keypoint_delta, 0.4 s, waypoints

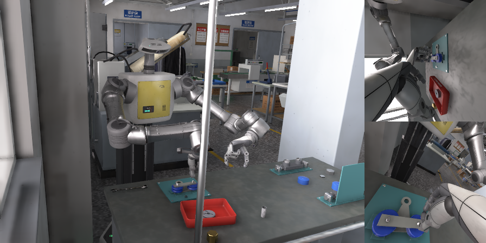R 73 607 1307, 0 100 0, -4 0 100, 0, tips 18 39 122, 19 62 124, 7 48 68, -11 46 61. L 272 526 1270, -11 64 -76, 99 4 -10, 43, tips 12 -10 134, 16 -91 135, 7 -47 80, -11 -43 71. Camera 678, 1 25 97, 100 -4 0

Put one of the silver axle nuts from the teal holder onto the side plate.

R506508483504500499492500497t501506498i501494497m500500500r500500500 L500500500505500500496500501t500501500i500499500m500500500r500500500
